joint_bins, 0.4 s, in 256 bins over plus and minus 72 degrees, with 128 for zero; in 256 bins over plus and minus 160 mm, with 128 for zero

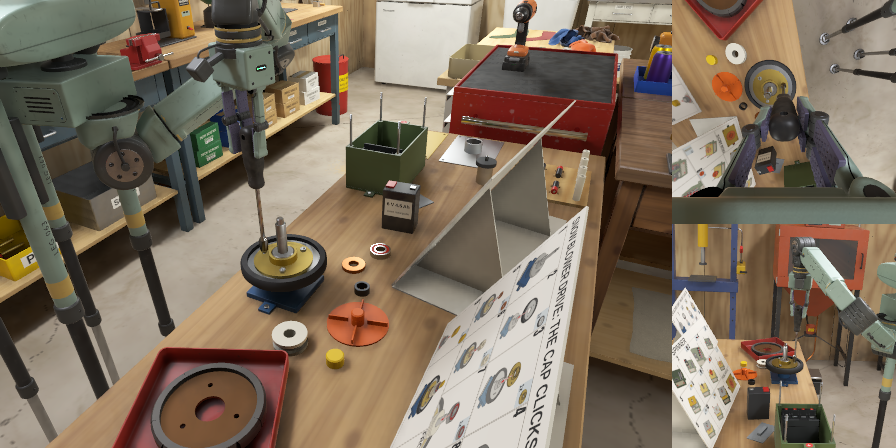R joints -40 116 53 103 53 116 39, 564 -126 281, -1 0 -100, -87 49 1, 31. Torso joints 609. Base. Camera 856 -794 570, -20 83 -53, 98 22 -2

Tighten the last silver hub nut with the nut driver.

127 129 128 129 128 128 218 47 128 128 128 128
